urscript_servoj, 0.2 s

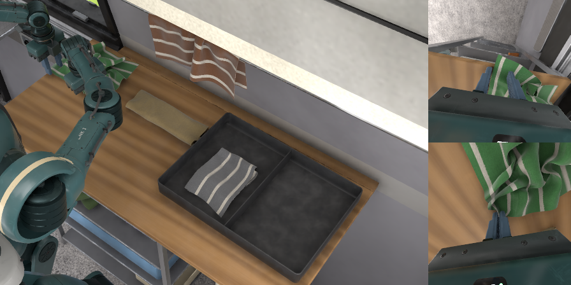R joints 79 -18 -96 45 78 -79 -14, 500 143 13, 11 -2 -99, 98 -19 11, 3. L joints 96 50 -118 83 96 -66 -59, 516 331 17, 3 0 -100, 100 -1 3, 34. Torso joints 380. Base. Camera -254 -878 1290, 50 38 -78, 60 -80 0
servoj([1.3762, -0.3228, -1.6680, 0.7834, 1.3548, -1.3864, -0.2380]) # right
rq_move(249) # right
servoj([1.6777, 0.8742, -2.0655, 1.4544, 1.6756, -1.1470, -1.0318]) # left
rq_move(176) # left
set_torso([0.380])
set_base([0.000, 0.000, 0.0000])

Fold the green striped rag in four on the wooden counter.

servoj([1.3715, -0.3238, -1.6711, 0.7757, 1.3518, -1.3807, -0.2424]) # right
rq_move(255) # right
servoj([1.6688, 0.8709, -2.0653, 1.4487, 1.6740, -1.1411, -1.0328]) # left
